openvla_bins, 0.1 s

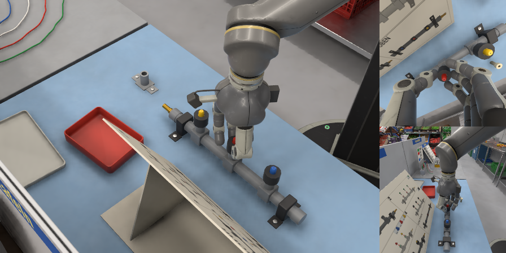R 94 33 988, -2 66 76, -11 -75 65, 27, tips 0 -22 175, 30 15 175, 0 28 179, -30 15 175. Camera 865, 3 -65 -76

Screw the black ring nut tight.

128 128 127 129 156 159 20 128 128 128 128 128 128 128 128 128 128 128 128
